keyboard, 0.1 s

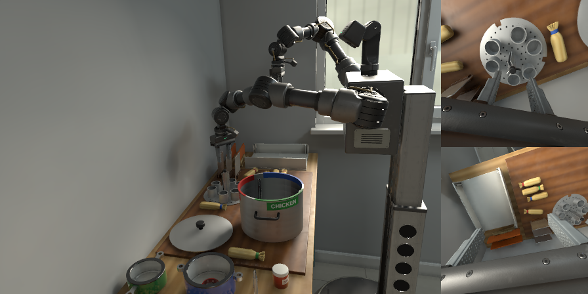R 290 235 1620, 0 100 0, -34 0 -94, 110. L -26 501 1371, 1 100 0, -83 0 -56, 45. Base. Camera 709, -3 31 95, 100 9 0

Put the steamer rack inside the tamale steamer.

L> f6 w1
